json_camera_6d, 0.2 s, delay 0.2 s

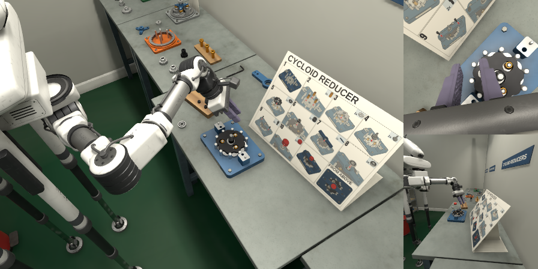R 114 -64 964, 61 55 57, -12 78 -62, 24. Base. Camera 846, -9 -63 -77
{"arm": {"position": [0.114, -0.064, 0.964], "rotation": [0.780, -0.312, -0.542, -0.118, 0.778, -0.617], "gripper": 0.024}, "base": [0.000, 0.000, 0.000]}

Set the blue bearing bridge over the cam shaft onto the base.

{"arm": {"position": [0.164, -0.131, 1.026], "rotation": [0.756, -0.214, -0.619, -0.267, 0.763, -0.589], "gripper": 0.064}, "base": [0.000, 0.000, 0.000]}
